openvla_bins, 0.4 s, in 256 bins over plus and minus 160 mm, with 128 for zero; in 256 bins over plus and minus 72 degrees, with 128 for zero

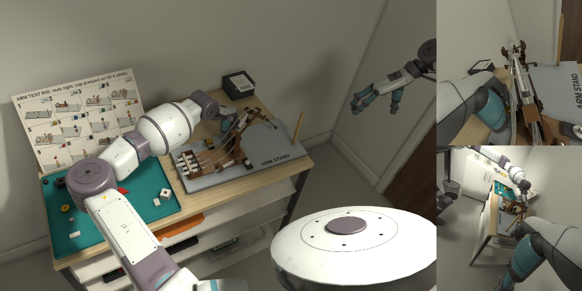R 575 -131 1208, -4 66 75, -100 -2 -4, 119, tips 21 -14 152, 30 130 154, 6 130 155. L 46 -49 1323, 13 72 68, -43 66 -61, 17, tips 23 -37 152, 33 -74 153, 8 -75 152. Base. Camera 1015, 4 -67 -75

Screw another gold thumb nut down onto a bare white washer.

128 128 128 128 128 128 255 128 128 128 128 128 128 128 128 128 129 127 129 127 164 168 3 127 128 129 128 128 128 127 128 129 128 128 128
